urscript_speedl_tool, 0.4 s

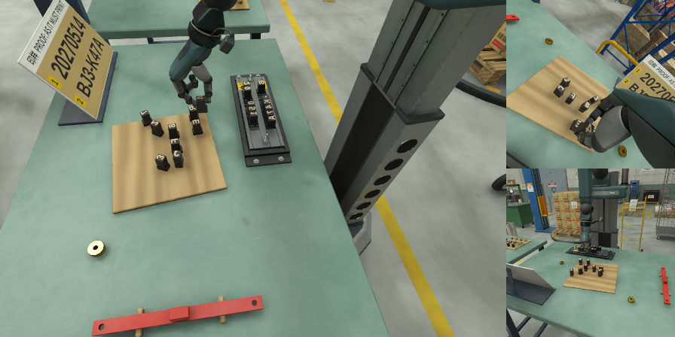R -108 439 523, 25 97 -2, -96 25 -12, 7, tips 16 31 124, 16 61 125, 6 45 63. Base. Camera 555, 3 80 60, 100 -4 0

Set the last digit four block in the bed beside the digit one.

speedl(in_tool([0.007, -0.220, 0.056, -0.22, 0.05, -0.06]), a=5)
rq_move(255)
set_thumb([0.000, 0.000, 0.000])
set_index([0.000, 0.000, 0.000])
set_middle([0.000, 0.000, 0.000])
set_base([0.000, 0.000, 0.000])
